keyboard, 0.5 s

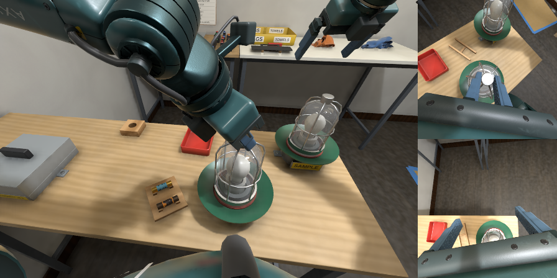R 279 132 465, -3 85 53, 100 -2 9, 110. L 57 202 230, 48 83 30, 53 0 -85, 24. Base. Head 7 42. Camera 407, 0 67 74, 100 0 0

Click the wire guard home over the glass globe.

L> d1 r26 i2 l2 x10
